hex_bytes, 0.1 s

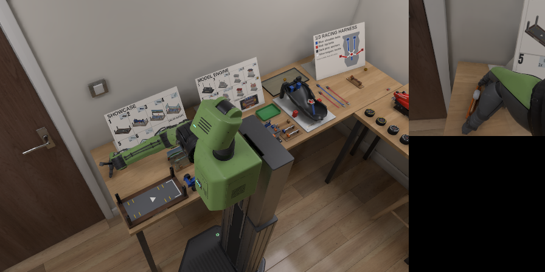R -513 1434 975, -36 93 -6, -16 0 99, 68, tips 15 -11 123, 16 101 125, 6 44 74, -10 40 66. Base. Camera 1447, 0 77 64, 100 0 0

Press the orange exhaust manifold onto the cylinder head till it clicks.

8008008008008008006728008338067F97D5807800800800800800800800800800
